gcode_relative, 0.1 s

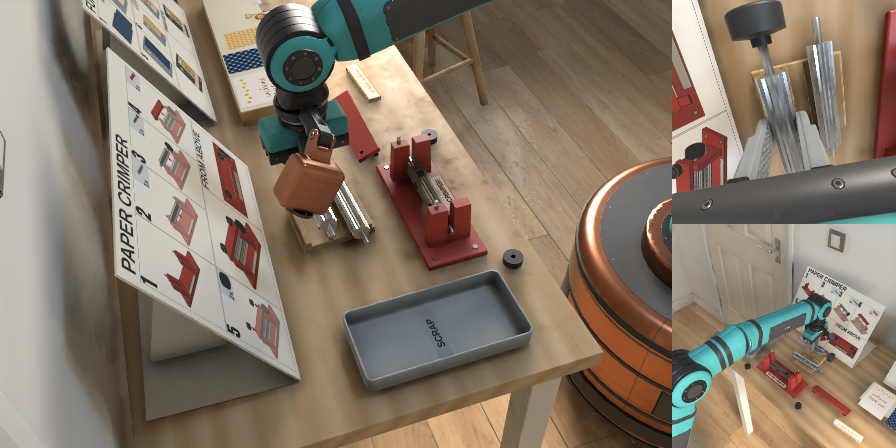R 839 -132 80, 2 0 -100, -100 9 -2, 25. Camera 1067 576 765, -24 -65 -72, -91 42 -7

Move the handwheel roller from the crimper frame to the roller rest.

G91 G1 X0.3 Y-0.1 Z-9.3 A0.0 B0.0 C0.0 S14.0
